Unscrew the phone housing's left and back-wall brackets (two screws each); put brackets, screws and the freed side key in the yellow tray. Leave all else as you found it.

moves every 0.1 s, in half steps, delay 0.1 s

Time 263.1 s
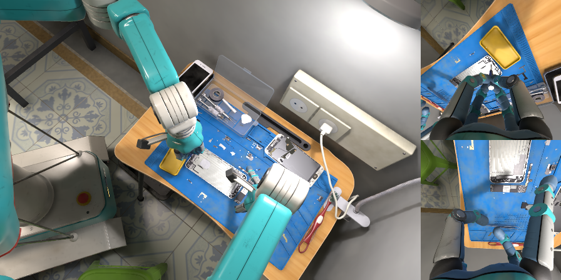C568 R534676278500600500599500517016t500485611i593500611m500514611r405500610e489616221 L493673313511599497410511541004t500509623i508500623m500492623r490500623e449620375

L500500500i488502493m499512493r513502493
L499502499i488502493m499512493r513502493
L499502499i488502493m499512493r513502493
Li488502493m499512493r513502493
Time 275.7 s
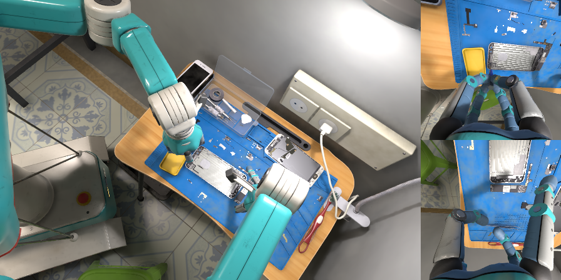C568 R534676278500600500599500517016t500485611i593500611m500514611r405500610e489616221 L492672312510599497598491518003t500508623i508500623m500491623r491500624e448631373

L499498501512616495500i483502490m499517490r518502489e503492503
L497498503513614496500i483502490m499516490r518502489
L497496503513614496500i483502490m499516490r518502489
L500496503512616495500i483502490m499516490r518502489
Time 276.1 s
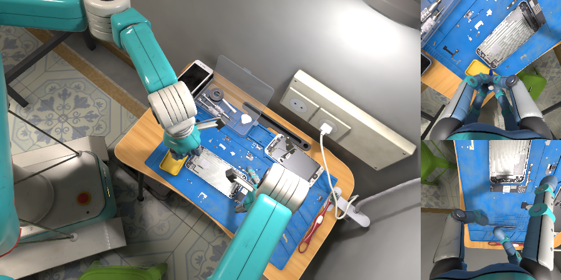C568 R534676278500600500599500517016t500485611i593500611m500514611r405500610e489617221 L492673313509600497578491438003t500508623i508500623m500492623r491500624e449628374

L500498503510616496500i483502490m499516490r518502489
L500498503511616498500i483502490m499516490r518502489
L501496501511616498500i483502490m499516490r518502489
L501496501512614495500i483502490m499516490r518502489
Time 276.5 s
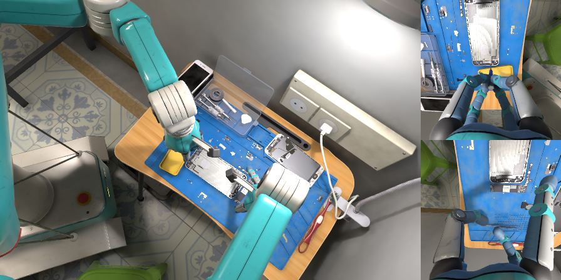C568 R534676278500600500599500517016t500485611i593500611m500514611r405500610e489616221 L492672313509600498504497400003t500508623i508500623m500492623r491500624e449625375

L501496501512616495500i483502490m499516490r518502489
L501496501512616495500i483502490m499516490r518502489
L503498500511614498500i483502490m499516490r518502489
L501496499511616498500i483502489m499516490r518502489
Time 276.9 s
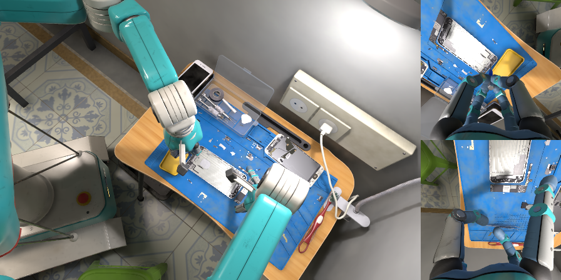C568 R534676278500600500599500517016t500485611i593500611m500514611r405500610e489616221 L493672314511599498428506431003t500508623i508500623m500492623r491500624e449622376

L500496497513616496500i483502489m499516490r518502489
L501496499512614495500i483502490m499516490r518502489
L501498499509596498500i483502490m499516490r518502489
L500498500507570499500i483502490m499516490r518502489
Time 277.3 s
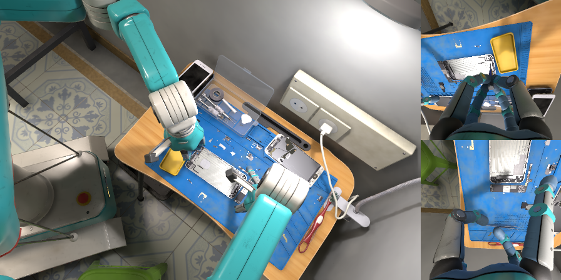C568 R534676278500600500599500517016t500485611i593500611m500514611r405500610e489616221 L493672313511599498401511509003t500508623i508500623m500492623r491500624e449620375

L499496499504540499500t500491495i485502491m499514492r516502490
Lt500493496i488502493m499511494r513502492
Li488502493m499511494r513502492
Li488502493m499511494r514502492
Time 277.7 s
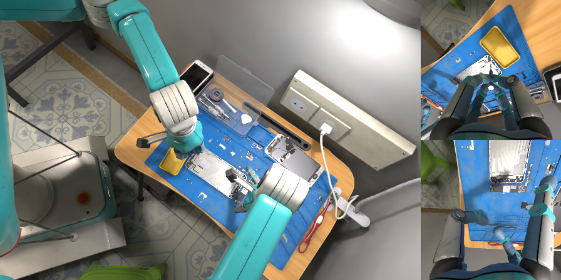C568 R534676278500600500599500517016t500485611i593500611m500514611r405500610e489616221 L493672313511599498410511542003t500508623i508500623m500491623r490500624e449620375

Li488502493m499511494r514502493
Li488502493m499511494r514502493
Li488502493r514502492
L499500499i488502493r514502492
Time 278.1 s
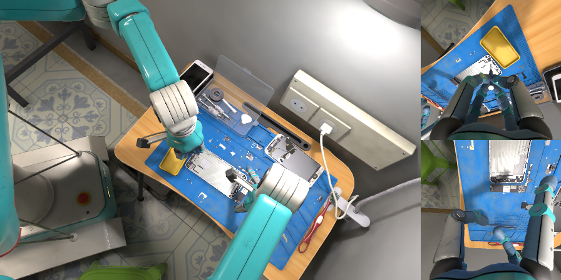C568 R534676278500600500599500517016t500485611i593500611m500514611r405500610e489616221 L493672313511599498410511541004t500509623i509500623m500491623r490500624e449620375

L499504499i488502493r514502492
L500506500i488502493r514502492
L500506500i488502493r514502492
Li488502493r514502492
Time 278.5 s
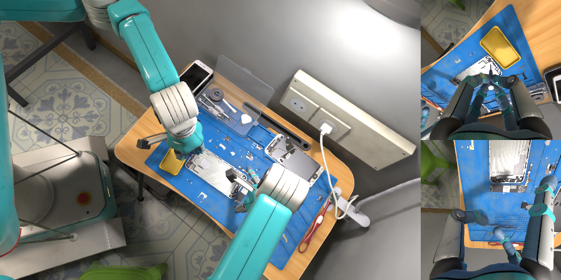C568 R534676278500600500599500517016t500485611i593500611m500514611r405500610e489616221 L493673313511599498410511541004t500509623i509500623m500491623r490500624e449620375

Li488502493r514502492
Li488502493r514502492
Li487502493m499512493r514502492
Lt500491495i485502492m499514492r516502491
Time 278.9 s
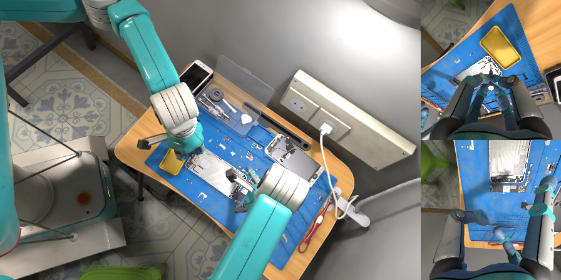C568 R534676278500600500599500517016t500485611i593500611m500514611r405500610e489616221 L493674313511599498410511541003t500508623i509500623m500491623r490500624e449620375

Lt500490494i484502490m499516490r517502489
Li483502490m499517490r518502489
L500496500i483502490r518502489
L500492500t500491495i485502491m499515491r516502490
Lt500492495i486502491m499514492r515502491
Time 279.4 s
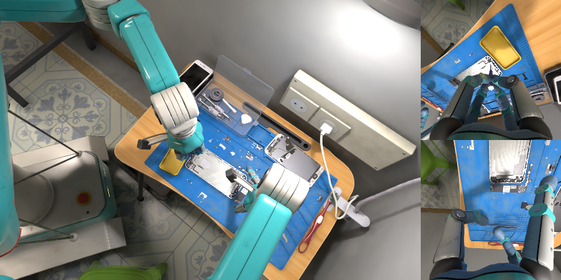C568 R534676278500600500599500517016t500485611i593500611m500514611r405500610e489616221 L494674313510599498410511541003t500508622i508500623m500492623r491500623e449620375

Lt500493496i488502493m499511494r513502493
L499500499i488502493r513502492
L499502499i488502494r513502493
Li488502493r514502492
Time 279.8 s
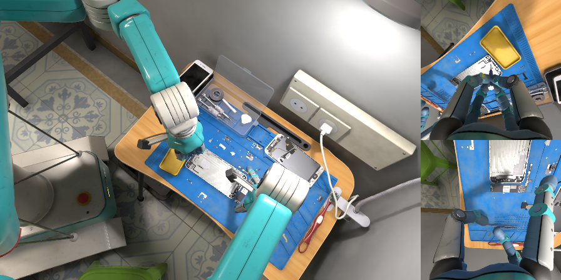C568 R534676278500600500599500517016t500485611i593500611m500514611r405500610e489616221 L494674313511599498410511541004t500509623i509500623m500491623r490500623e449620375

Li488502493r514502492
L500498500i488502493r514502492
Li488502493r514502492
Li488502493r514502492
Li488502493r514502492
Li488502493r514502492
Li488502493r514502492
